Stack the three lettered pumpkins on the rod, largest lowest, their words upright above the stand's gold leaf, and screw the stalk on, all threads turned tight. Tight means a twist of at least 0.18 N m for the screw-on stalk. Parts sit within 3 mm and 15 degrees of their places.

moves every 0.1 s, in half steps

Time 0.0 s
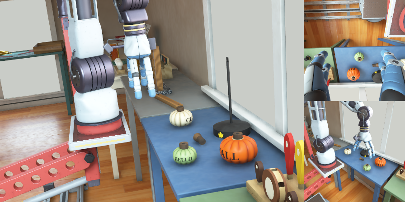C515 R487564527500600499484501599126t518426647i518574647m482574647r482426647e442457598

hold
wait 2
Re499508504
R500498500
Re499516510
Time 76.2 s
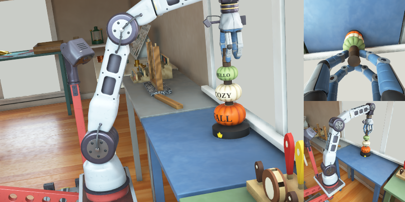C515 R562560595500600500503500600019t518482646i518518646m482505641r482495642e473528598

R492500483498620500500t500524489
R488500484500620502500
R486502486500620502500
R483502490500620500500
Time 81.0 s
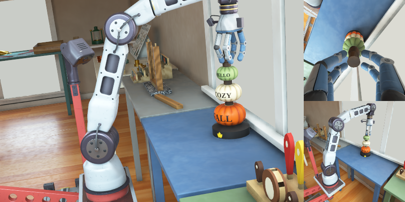C515 R561561593500600500564500577034t519475647i518525646m482525646r482475647e472528598

R506498517500384498500
R506500517502386500500
R499500518500386500500
R497502518500384500500
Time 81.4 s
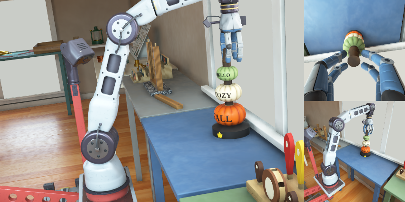C515 R562561596500600500487500599034t519475647i518525646m482525646r482475647e473528599

R491500517500384500500
R490500513502390500500
R491498509502416498500
R495500505500446500500
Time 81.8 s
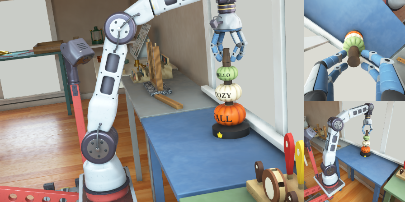C515 R560561599500600500423500564034t519475647i518525646m482525646r482475647e471527599

R498500502500474500500
hold
hold
hold
R500500500500502500500t500503500i500497500m500497500r500504500
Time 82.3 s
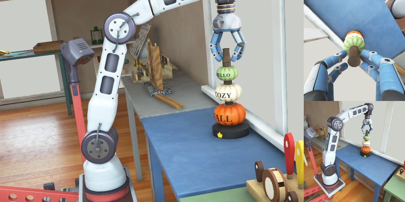C515 R560561599500600500416500554034t519475647i518525646m482525646r482475647e470527599

R500500500500508500500t500507500i500494500m500493500r500508500
R500500500500516500500t500510500i500491500m500490500r500510500
R502500498500528500500t500505500i500496500m500495500r500506500
R505500495500550500500t500499499i500495500m500495500r500505499
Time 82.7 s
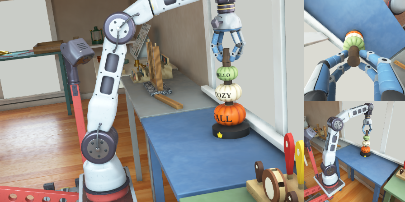C515 R560561599500600500423500563023t518480648i518519647m482517646r482483647e471527599

R507502491500572502500t500507498i500493498m500494498r500507498
R508502489500590502500t500516494i500481492m500483492r500518492
R508502485498602500500t500525490i500471486m500474486r500527486
R504500484498608500500t500525489i500469484m500477487r500524486
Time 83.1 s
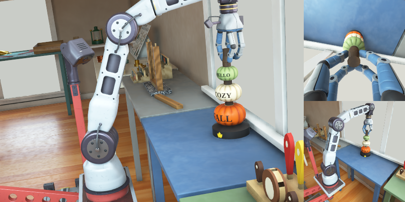C515 R562561597500600500473500596021t518481647i518518646m482506642r482495642e472528599

R500500484500608500500t500525489i500468484
R496500485500608500500m500481490r500519489
R494500485500610500500
R490500486500610500500
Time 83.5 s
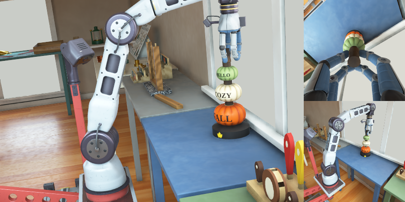C515 R562561594500600500540500592020t518482647i518518646m482506642r482495642e472528598

R488500488500608500500
R487500492500608500500
R485502494500610502500
R482502497500610502500
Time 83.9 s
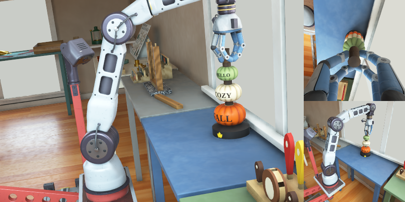C515 R559561591500600500596500527020t518482647i518518646m482506642r482495642e469527597

R482500499500608500500
R483500504498608500500
R483502506500608502500
R484502510500608502500
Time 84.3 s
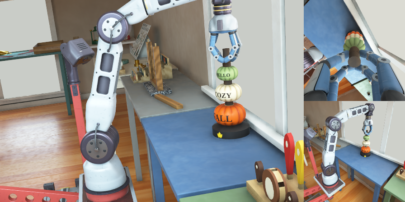C515 R556561591500600500592500460020t518482647i518518646m482506642r482495642e465526598

R486500512500606502500
R490502513500590500500
R495502509500566500500
R497500506500536502500t500522490i499468484
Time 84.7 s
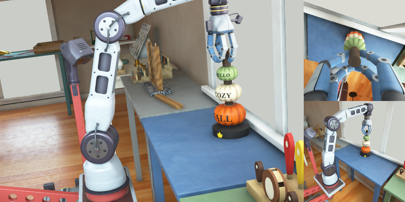C515 R554561594501600500541500409020t518483647i518519646m482506642r482495642e463525598

hold
R498502502500502500500
hold
hold
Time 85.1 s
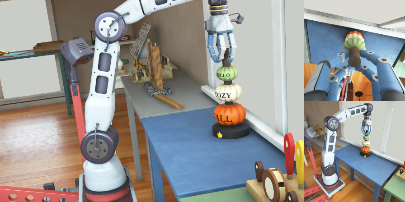C515 R554561594500600500536500407020t518483647i518519646m482506642r482495642e463525598

R500500500500500500500
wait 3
R500500500t501522490i499467484
Ri499467484
Rm500482490r500518490
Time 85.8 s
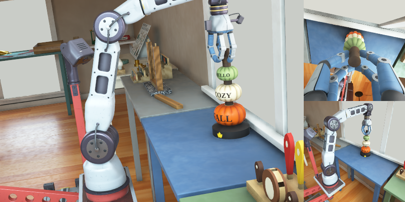C515 R554561594500600500536500407020t518482647i518519646m482506642r482495642e463525598

Rm500483490
Rt500521491i500469485m500484491r500516490
Rt500511496i500484494m500493496r500507496
R500502500500496500500t500499500i500499500m500503500r500498500
Ri500501500r500497500
Rm500503500r500497500
